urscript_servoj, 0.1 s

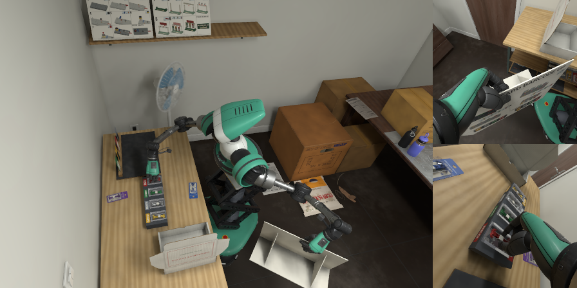R joints 44 52 -37 109 79 -70 -42, 491 -163 68, 15 -5 -99, 23 97 -1, 3, tips 14 34 124, 16 60 125, 7 44 67, -10 42 60, -22 40 55. L joints -60 33 111 82 102 -114 -15, -16 625 228, 4 -56 -83, -83 -47 28, 0, tips 15 -39 124, 22 -52 126, 4 -52 125, -13 -50 121, -27 -47 108. Torso joints 226. Base. Camera 752 961 1553, -37 -60 -71, -88 46 7
servoj([0.7758, 0.9051, -0.6518, 1.8972, 1.3811, -1.2274, -0.7342]) # right
rq_move(247) # right
set_thumb([0.014, 0.034, 0.124]) # right
set_index([0.016, 0.060, 0.125]) # right
set_middle([0.007, 0.044, 0.067]) # right
set_ring([-0.010, 0.042, 0.060]) # right
set_little([-0.022, 0.040, 0.055]) # right
servoj([-1.0430, 0.5686, 1.9432, 1.4372, 1.7743, -1.9981, -0.2532]) # left
rq_move(255) # left
set_thumb([0.015, -0.039, 0.124]) # left
set_index([0.022, -0.052, 0.126]) # left
set_middle([0.004, -0.052, 0.125]) # left
set_ring([-0.013, -0.050, 0.121]) # left
set_little([-0.027, -0.047, 0.108]) # left
set_torso([0.226])
set_base([0.000, 0.000, 0.0000])

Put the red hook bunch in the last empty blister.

servoj([0.7717, 0.9084, -0.6503, 1.8990, 1.3823, -1.2239, -0.7362]) # right
rq_move(250) # right
set_middle([0.007, 0.044, 0.068]) # right
set_little([-0.021, 0.040, 0.055]) # right
servoj([-1.0445, 0.5691, 1.9450, 1.4375, 1.7750, -1.9993, -0.2518]) # left
set_thumb([0.016, -0.066, 0.112]) # left
set_index([0.019, -0.034, 0.117]) # left
set_middle([0.004, -0.051, 0.124]) # left
set_ring([-0.012, -0.046, 0.120]) # left
set_little([-0.026, -0.046, 0.108]) # left
